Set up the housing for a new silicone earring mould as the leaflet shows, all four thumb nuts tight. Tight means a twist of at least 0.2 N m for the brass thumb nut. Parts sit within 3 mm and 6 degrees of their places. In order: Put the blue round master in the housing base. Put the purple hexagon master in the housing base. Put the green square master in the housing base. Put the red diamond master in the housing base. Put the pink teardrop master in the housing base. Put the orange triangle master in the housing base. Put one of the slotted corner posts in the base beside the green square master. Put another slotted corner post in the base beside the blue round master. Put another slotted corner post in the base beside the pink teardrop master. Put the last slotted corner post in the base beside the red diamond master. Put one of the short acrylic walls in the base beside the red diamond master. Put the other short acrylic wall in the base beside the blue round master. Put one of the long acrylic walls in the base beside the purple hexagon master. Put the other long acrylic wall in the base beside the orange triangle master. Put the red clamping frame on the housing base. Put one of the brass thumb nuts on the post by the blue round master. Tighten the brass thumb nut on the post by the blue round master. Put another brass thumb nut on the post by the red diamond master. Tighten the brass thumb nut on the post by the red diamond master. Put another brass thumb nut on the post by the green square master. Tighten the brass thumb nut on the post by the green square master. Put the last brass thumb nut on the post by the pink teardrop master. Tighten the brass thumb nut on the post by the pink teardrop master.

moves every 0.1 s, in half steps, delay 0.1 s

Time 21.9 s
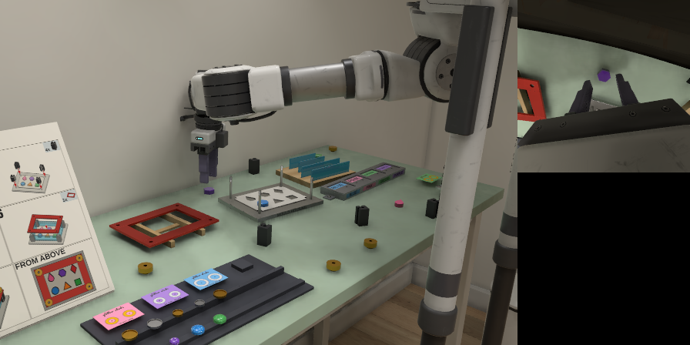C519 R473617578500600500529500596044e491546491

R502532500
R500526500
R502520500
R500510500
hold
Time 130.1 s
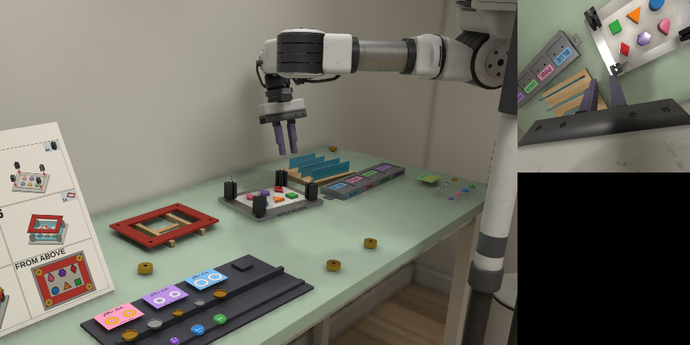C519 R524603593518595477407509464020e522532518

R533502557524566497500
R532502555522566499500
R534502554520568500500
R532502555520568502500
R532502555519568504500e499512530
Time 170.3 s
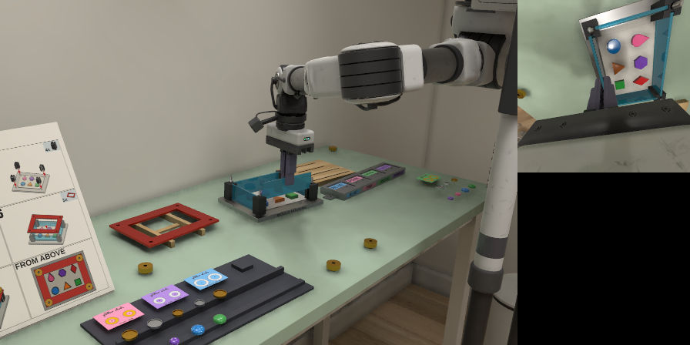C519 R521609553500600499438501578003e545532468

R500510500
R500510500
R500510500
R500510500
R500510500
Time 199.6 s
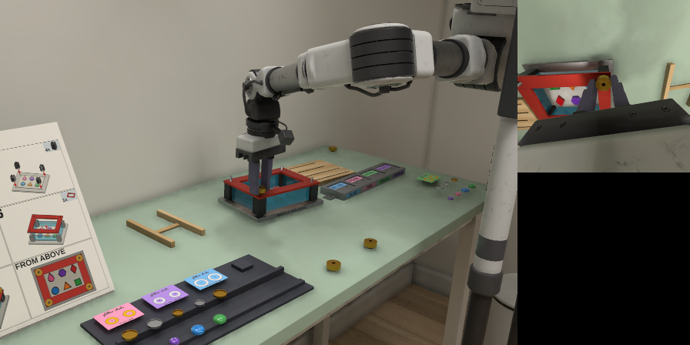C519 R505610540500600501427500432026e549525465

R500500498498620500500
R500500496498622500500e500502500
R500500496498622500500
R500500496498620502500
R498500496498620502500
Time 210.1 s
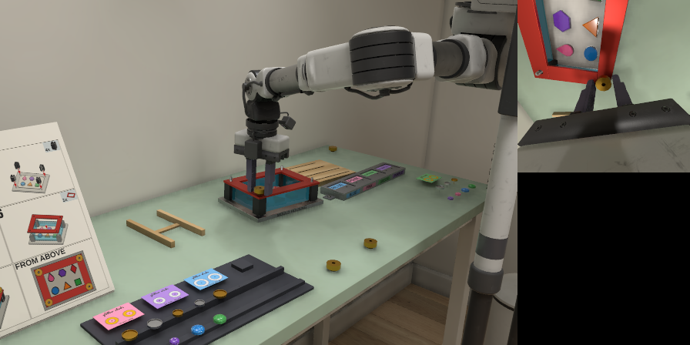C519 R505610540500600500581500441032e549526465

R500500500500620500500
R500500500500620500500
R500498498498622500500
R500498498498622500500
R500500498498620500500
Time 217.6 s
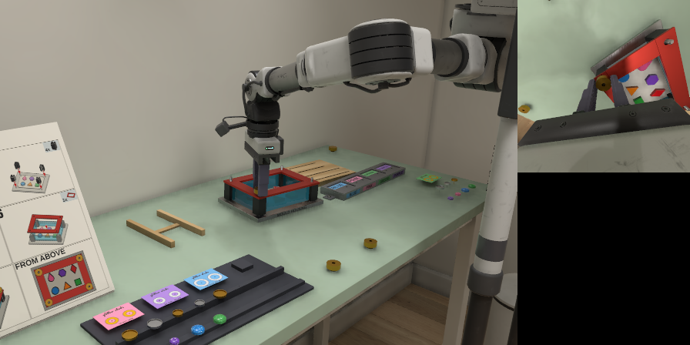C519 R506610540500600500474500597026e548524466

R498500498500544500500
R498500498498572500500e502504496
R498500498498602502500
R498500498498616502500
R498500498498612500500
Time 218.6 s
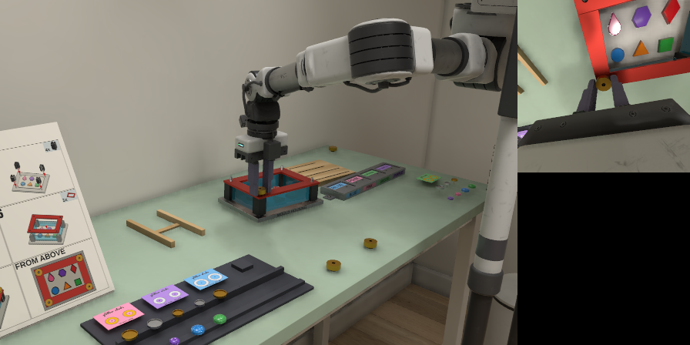C519 R506610540500600500576500565026e548524466

R498500500500462500506
R498500500500426502500
R500500500500408502500
R502500500500404500500e500506500
R500500500500404500500
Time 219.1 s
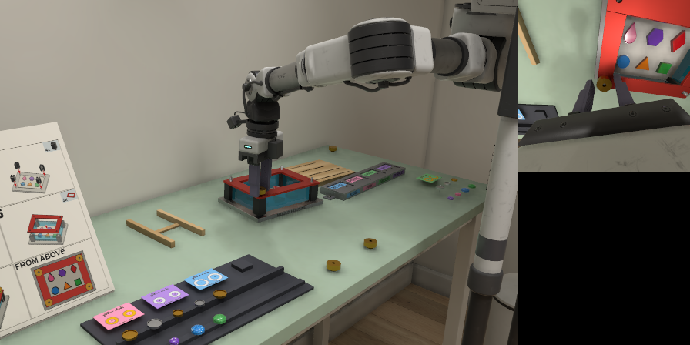C519 R505610540499600500533500594032e548524466

R500500500502418500486
R500500500502482500500
R500500498500552500500
R500500498498588500500
R500500498498596500492
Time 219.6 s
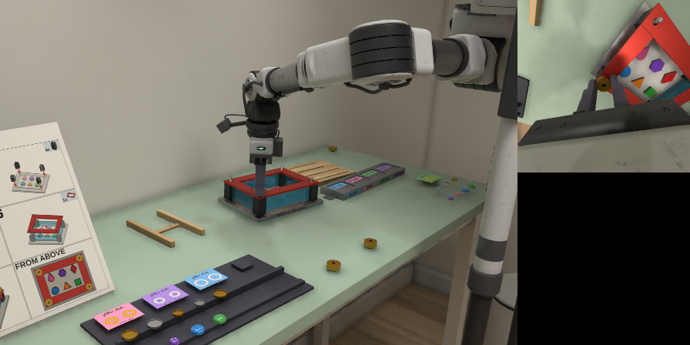C519 R505610540500600500518500598026e548524466

R500500498498596500500
R500500498498588500500
R500500498498558500500
hold
R500500500500488500500
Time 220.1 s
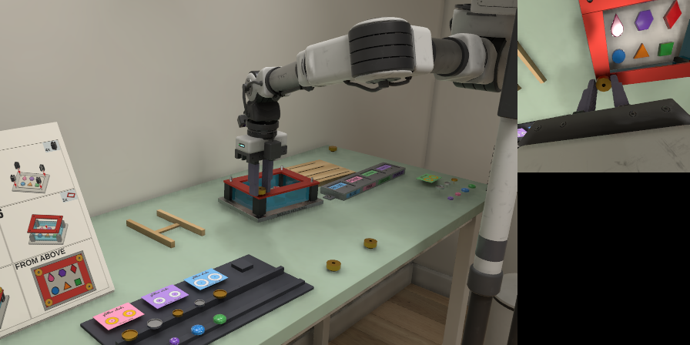C519 R505610540500600500575500566026e548524466

hold
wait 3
R500500500500500500510
R500500500500500500507
hold
hold
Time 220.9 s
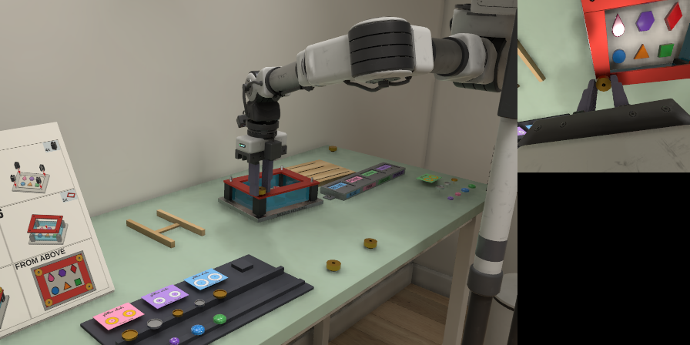C519 R505610540500600500571500570026e548524466

hold
hold
R500500500500480500500
R500500500500440500500
R500500500502406500500
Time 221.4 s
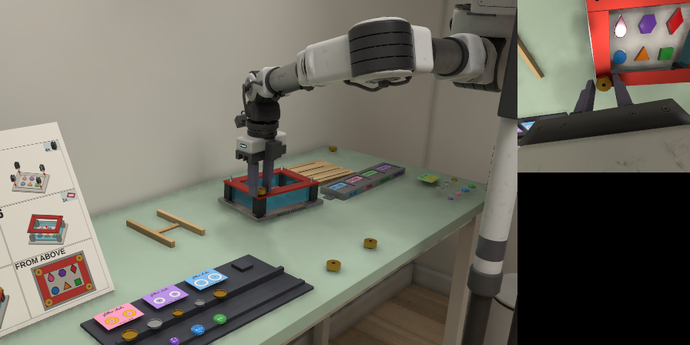C519 R505610540500600500563500578033e548523466

R500500500502394500500
R500500500500412500500
R500500500500454500500
hold
R500500500
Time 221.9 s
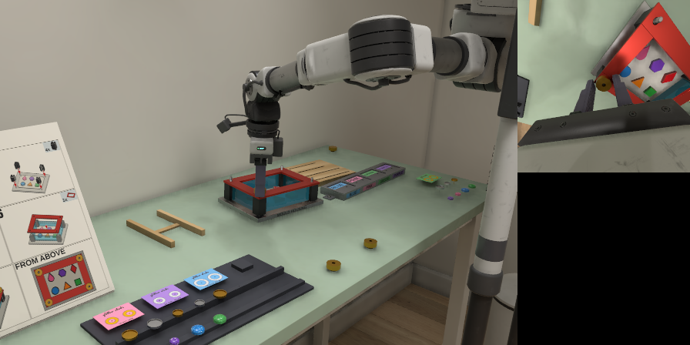C519 R505610540500600500501500600033e548523466

R500500502500500500468
hold
hold
hold
hold
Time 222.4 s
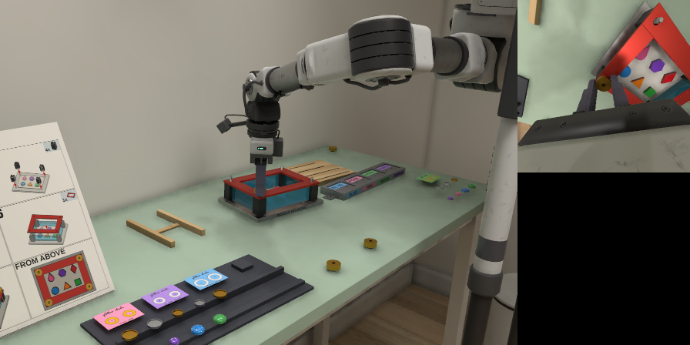C519 R505610540500600500500500600025e548523466

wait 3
R500500500500514500500
R500500500500526500500
R500500500500532500500
R500500500500532500500
R500500500500524500500
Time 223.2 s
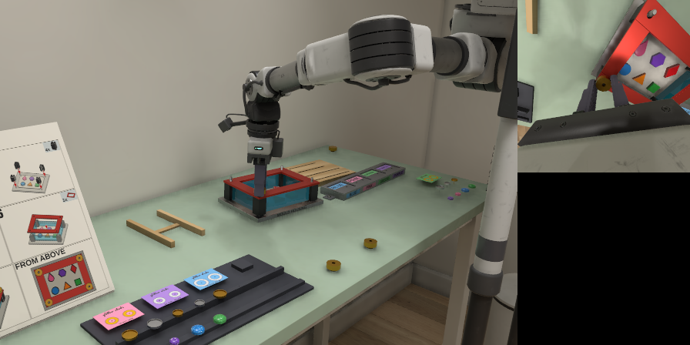C519 R505610540500600500514500599026e548523466

R500500500500516500500
R500500500500512500500
R500500500500512500500
R500500500500512500500
R500500500500510500500
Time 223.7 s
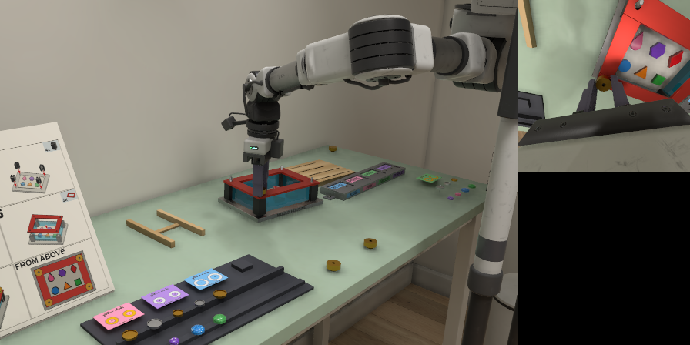C519 R505610540500600500530500595026e548523466

R500500500500506500500
hold
hold
R500500500500512500500
R500500500500524500500
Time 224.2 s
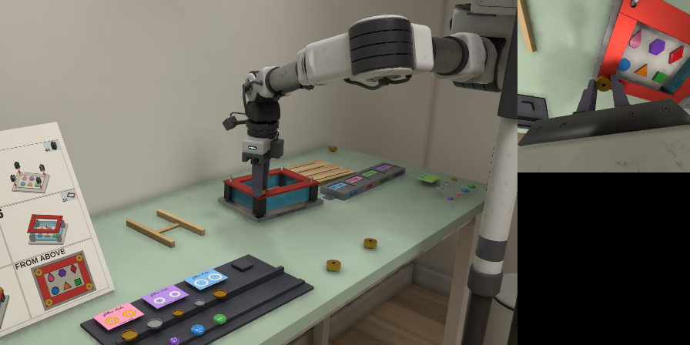C519 R505610540500600500533500594026e548523466

R500500500500530500500
R500500500500528500500e500504500
R500500500500516500500
R500500500500506500500
hold
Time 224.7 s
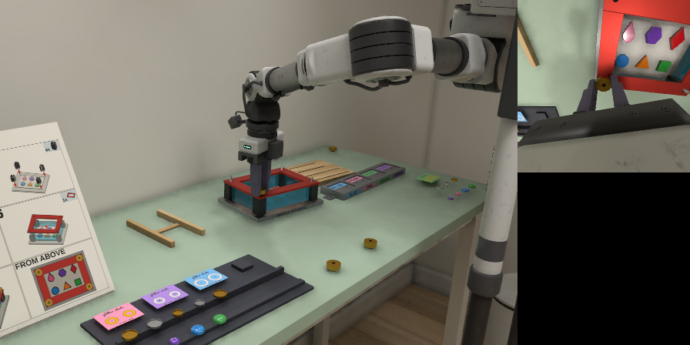C519 R505610540500600501552499585025e548523466

hold
R500500500500512500500
R500500500500526500500
R500500500500530500500
R500500500500530500500
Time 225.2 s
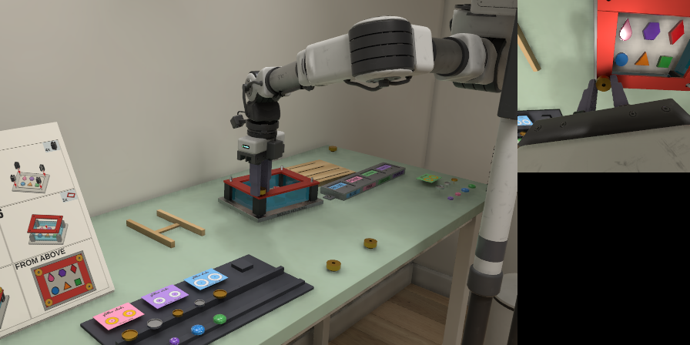C519 R505610540500600501560499580025e548523466

R500500500500534500500
R500500500500532500500
R500500500498522500500
hold
hold
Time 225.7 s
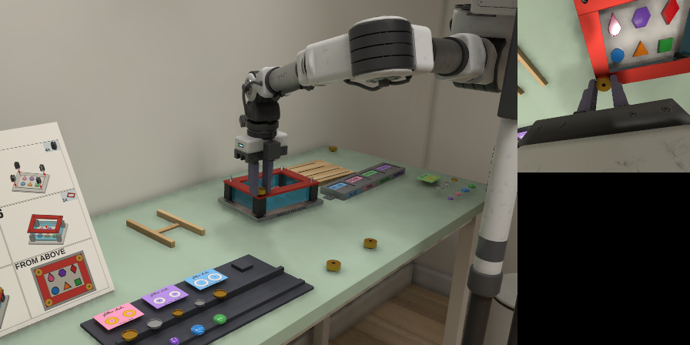C519 R505610540500600500577500564025e548523466

R500500500500502500510
R500500500500502500508
hold
hold
hold
hold
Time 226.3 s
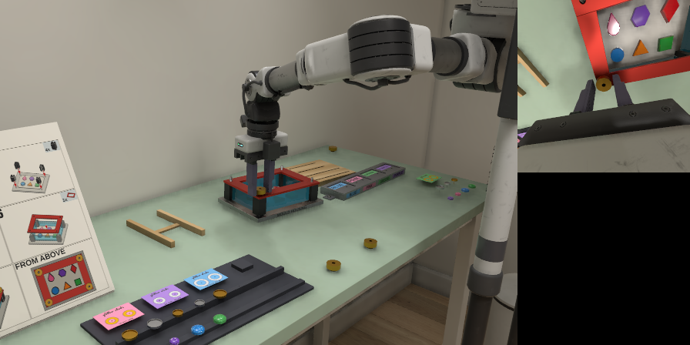C519 R505610540500600500578500562033e548523467

R500498500
R500484500
R500470502500498500500
R505460511500496500500
R511460525500496500512
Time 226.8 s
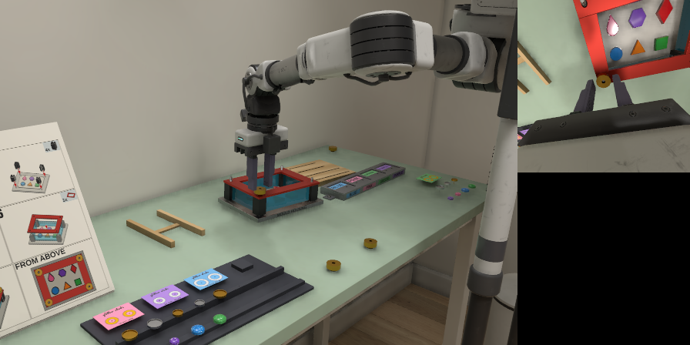C519 R506606541500600500578500563033e549521466

R520476550502494502500
R528496571502492502500
R537504590500490502500
R542506602500488502500e447510564
R547506609502486502500
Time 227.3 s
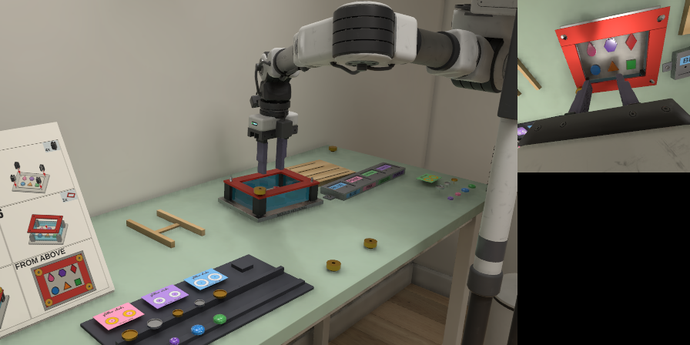C519 R512602558499600500573501568045e542518474

R545508610502486502500
R545508608502488502500
R545506608502488504500
R545506608502488504500
R545506610502486502500
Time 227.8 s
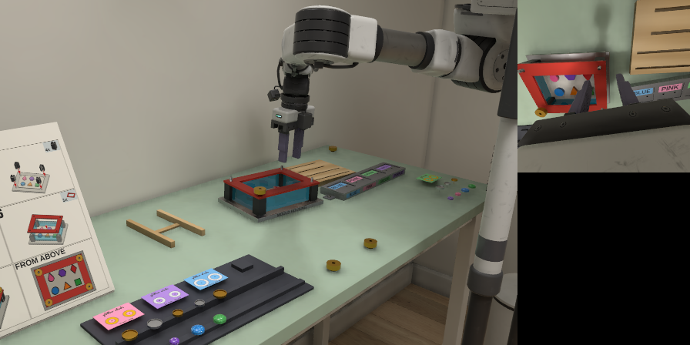C519 R524604587496600501564502577045e529521497

R545506610502486502500
R545506610502488502500
R545508608502488502500
R545506608502488504500
R545506608502488504500e503520610
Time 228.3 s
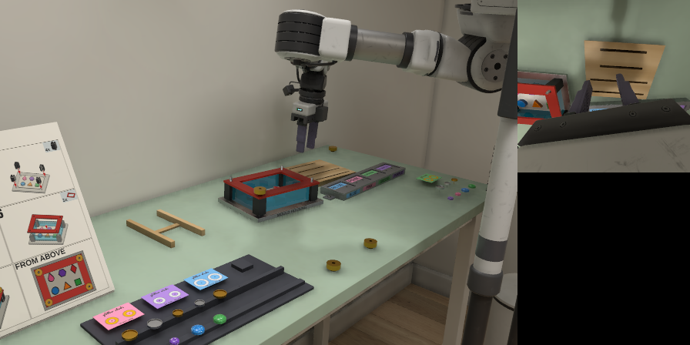C519 R536606616494600502554502584045e522524526

R546506607504488502500
R547506609504486502500
R545506610502486502500
R545506610502488502500
R545506608504488504500
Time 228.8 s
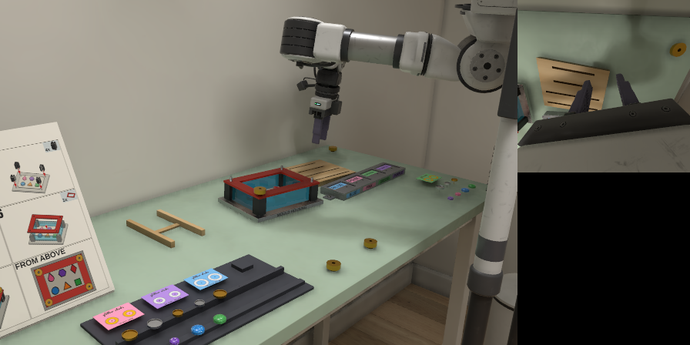C519 R548608645492600502544502590045e526529557

R545504608504488504500
R545506608504488502500
R542506606504488502500
R537506596504490504500
R526516566502492502500
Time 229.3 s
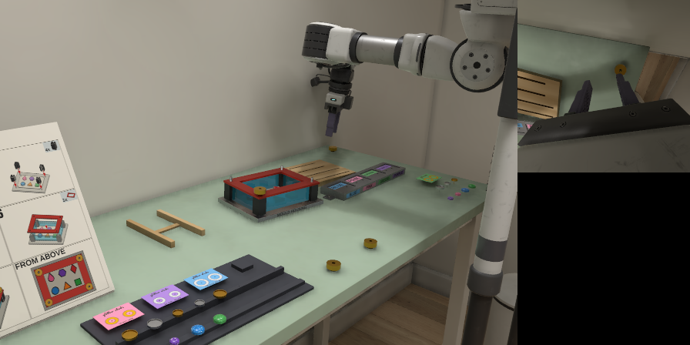C519 R559610673489599503533500594045e540533584

R512526533
R501522510
R498512502
R498506500
hold
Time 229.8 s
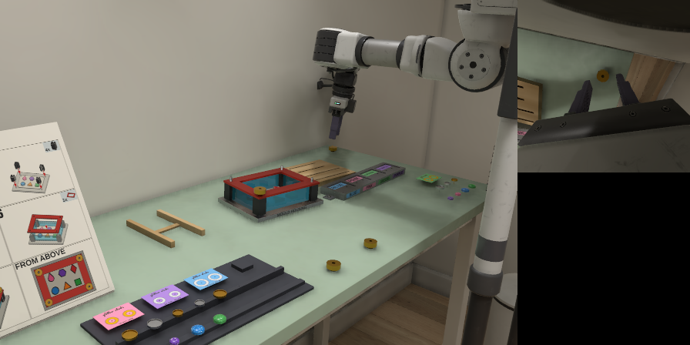C519 R562614679489599503531500595045e547536592

hold
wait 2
R500512498500488500500
R500526496500478500500
R500536496500474500500
R498536498502476500500
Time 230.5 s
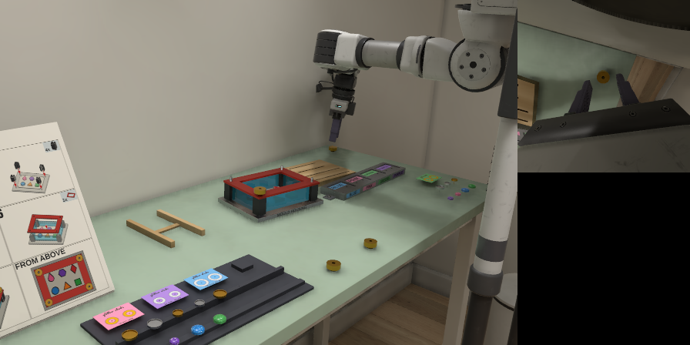C519 R562617679488599503523500597045e547538593

R500532498502486500500
R500526498500494500500
R500514500
hold
hold
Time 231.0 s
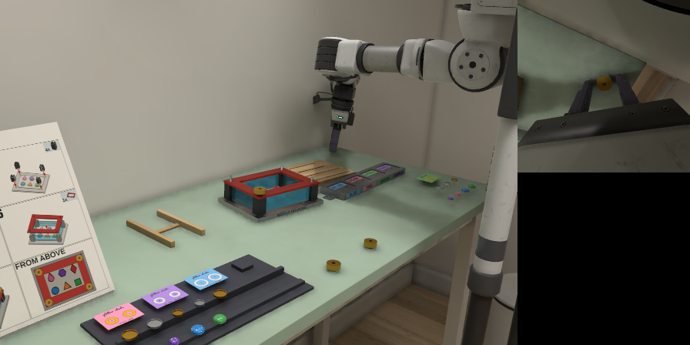C519 R562624679488599502512500599045e548542593

R500500500500502500471
hold
R500500500500500500500
hold
hold
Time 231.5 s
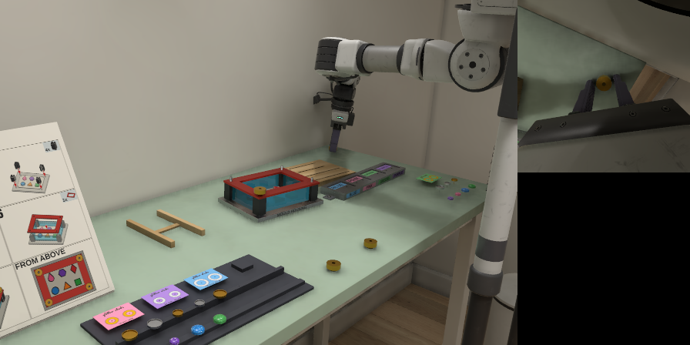C519 R562624679488599502512500599025e549542593

hold
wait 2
R500480500
R497460494500496500500
R487440473502484498500
R476434446502468496500
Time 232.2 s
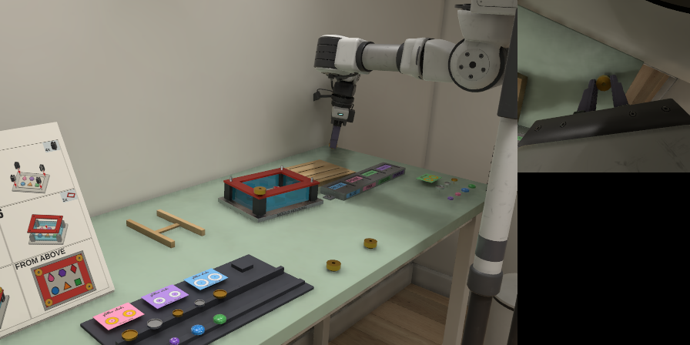C519 R561620678488599502511500599024e548540593

R463448422502452496500
R455472405502442496500e438486416
R452486399501438494500
R452490399499438494500
R452490397499438494500
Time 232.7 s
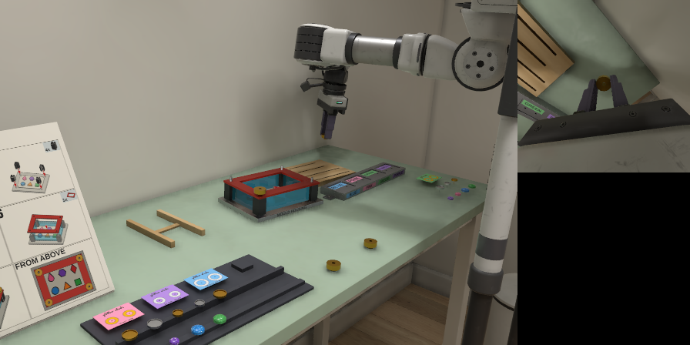C519 R552609658491600500469497595024e533533574

R452488397500438496500
R452488397498438496500
R452488399498438496500
R450488399498438498500
R452488399496438498500
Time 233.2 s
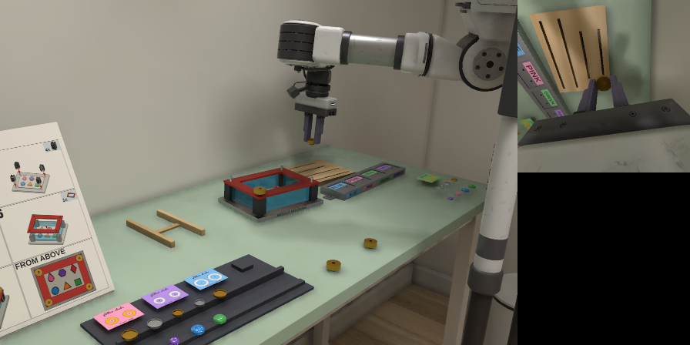C519 R540606631496600496422500563024e524530547

R452488399496438498500
R452488399496438498500
R452488399496438500500
R452488401494438501500
R455488405494442501500
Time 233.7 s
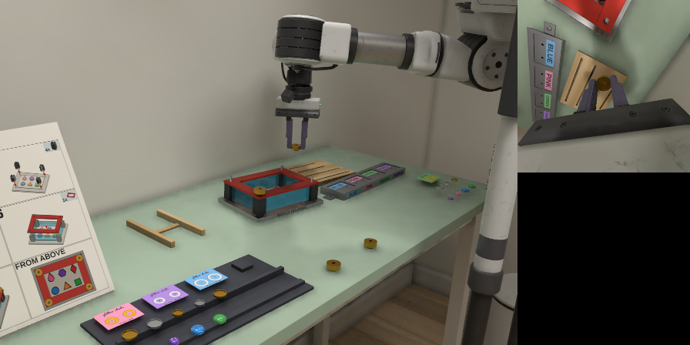C519 R527603604500600492401501511024e522525521

R460492416494448501500
R474508445496466500500
R487520473498484500500
R495522493
R500514498
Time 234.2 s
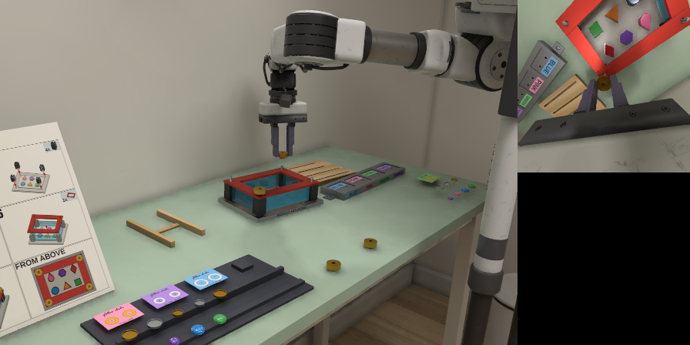C519 R519603586504599489404501473024e525524506

R500506500
hold
hold
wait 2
R500500500500498500500
R500502500
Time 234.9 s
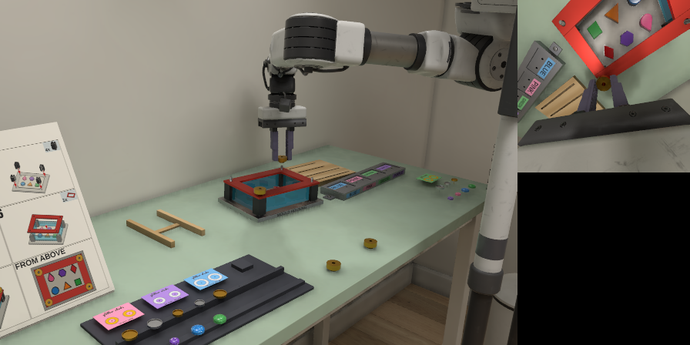C519 R519605586504599489404501472024e525524506

R500506500
R500508500
R500508500
R500508500
R500506500
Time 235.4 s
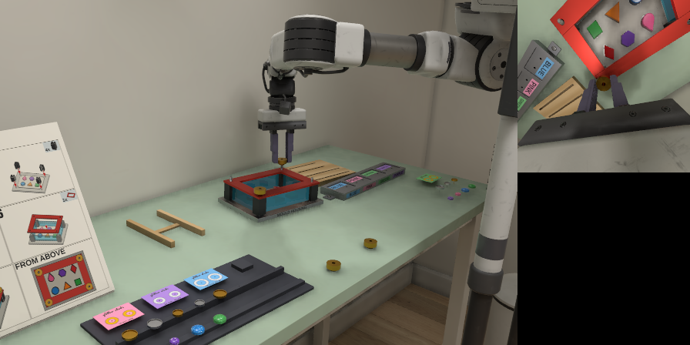C519 R519607586504599489404501472024e525525506

R500506500
R500506500
R500506500
R500504500
hold
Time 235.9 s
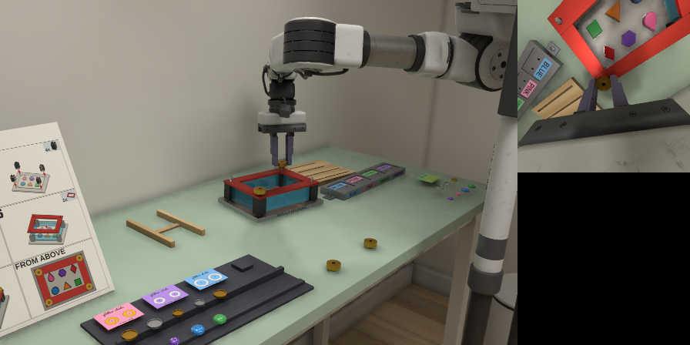C519 R519608586504599489404501472025e525526506

R500502502
R500502502
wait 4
R500500500
hold
hold
hold
R500500500500500500510
R500500500500500500508
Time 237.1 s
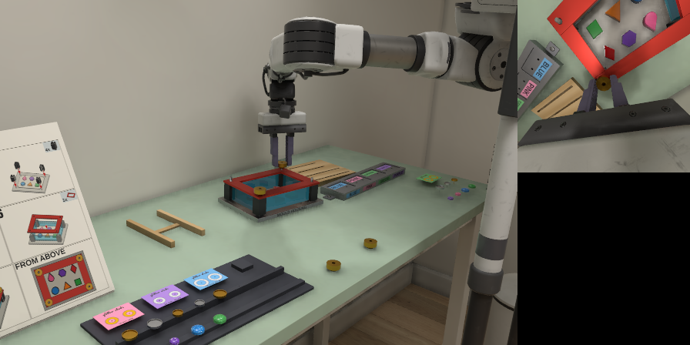C519 R519609586504599489404501472024e525526506

hold
hold
R500500500502500502500
R500502502510500503500
R500502502515500504500
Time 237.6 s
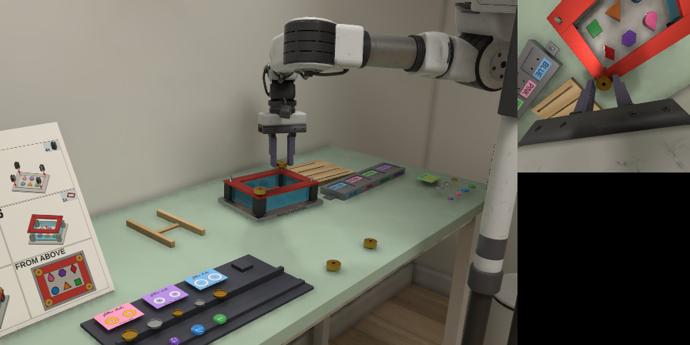C519 R519609586503600492404500472032e525527505

R500502502515500506500
R500500502513500505500
hold
hold
hold
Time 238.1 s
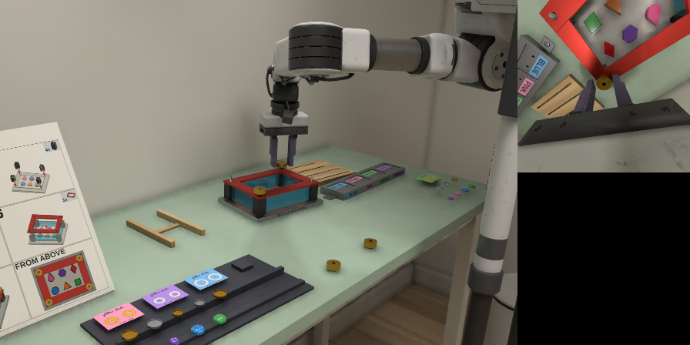C519 R519609586500600500404500471032e527528500

R500500500500500500486
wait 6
R502500500500500500493
R502500500500500500504
hold
hold
hold
hold
R500504500500544500500
R500506500500588500500
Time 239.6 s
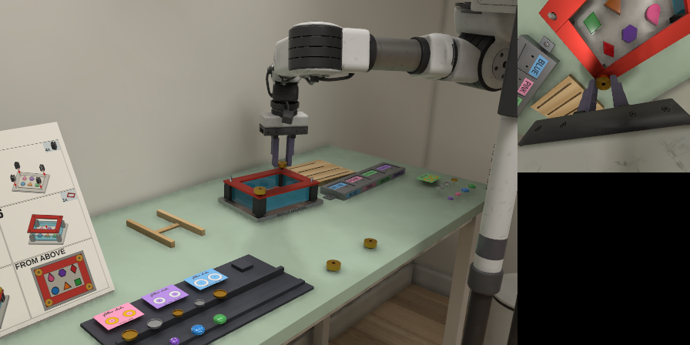C519 R518609586500600500404500471025e527528500

R500506500498608500500
R500506500498608500500
R500506500500608500500
R500506500500610500500
R498506500498610500500
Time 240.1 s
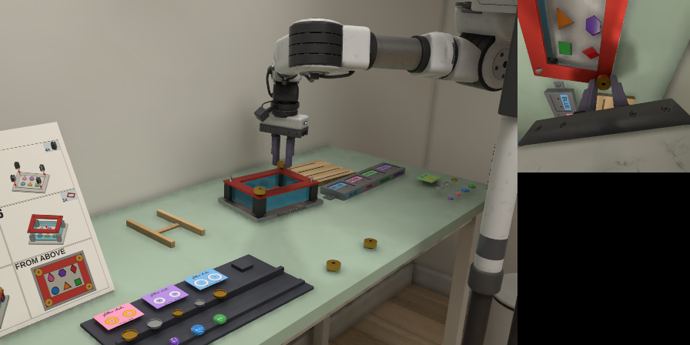C519 R519609586500600500418500557025e527526500

R498506500498610500500e500502498
R498506500500608500500
R498506500500608500500
R498506500500610502500
R496506502500610502500
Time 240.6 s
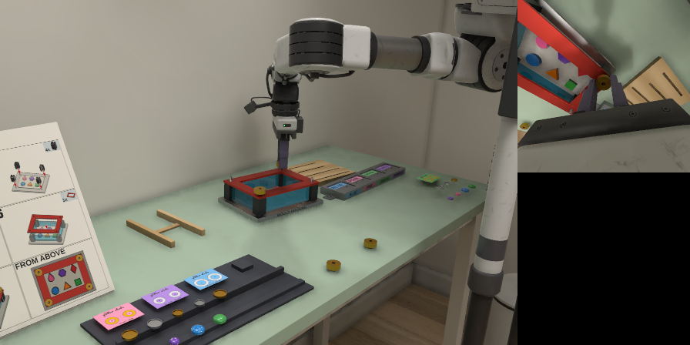C519 R519609586500600500512500599025e527526500

R496506502500608500500
R498506502500608500500
R498506502500610502500
R498506504500596502510
R498504504500518500508
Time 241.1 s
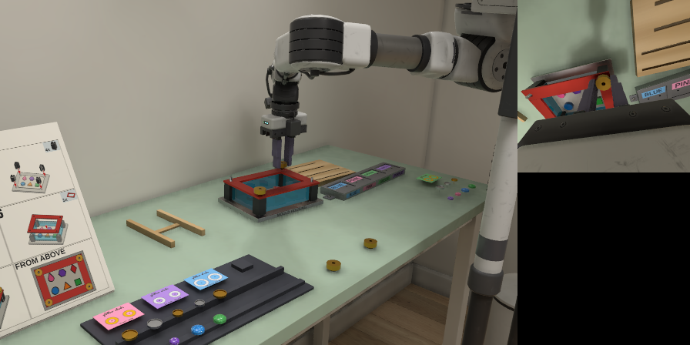C519 R519609586500600500589500546025e527525500

R498504504500432500500e498512500
R498504504502388500500
R500504502502380500500
R500500498502380500500
R500500500500380500500
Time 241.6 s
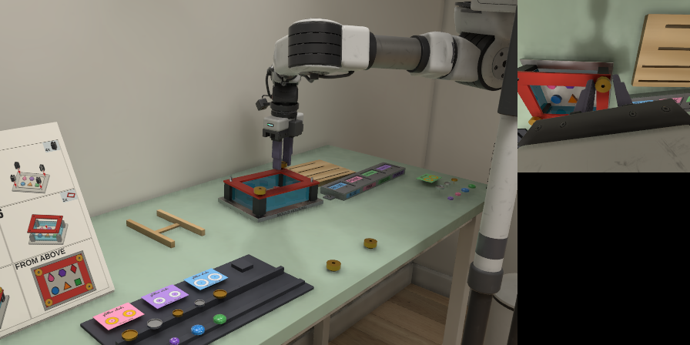C519 R519610586500600500540500592033e527527500

R498500500500378500500
R500500500500378500500
R500500500502380500500
R500500500502380500500
R500500500502380500500
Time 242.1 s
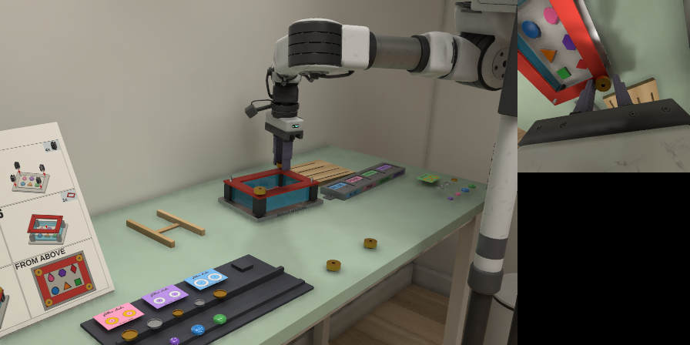C519 R519610586500600500445500584033e527526500

R500500500500380500500e500510498
R500500500500380500500
R500500500502378500500
R500500500502378500500
R500500500502380500500
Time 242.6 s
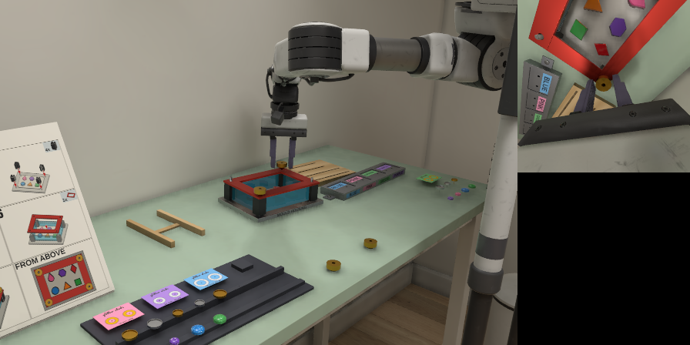C519 R519610586500600500401500489033e527528500

R500500500500380500500
R500500500500380498500
R500500500502380498500
R500500500502380500500
R500500500500380500500e500510500
